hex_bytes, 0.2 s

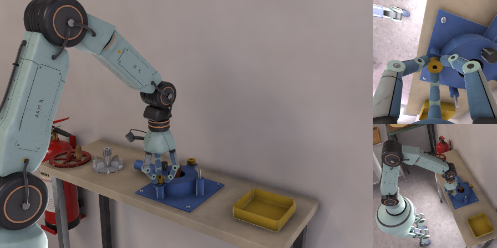R -75 534 1085, 0 100 0, 73 0 68, 21, tips 0 -19 146, 16 10 146, -16 9 147. Base. Camera 606, 0 32 95, 100 0 0

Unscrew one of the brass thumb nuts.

8008008007FF80427FF49800800800800800800800800800800800800
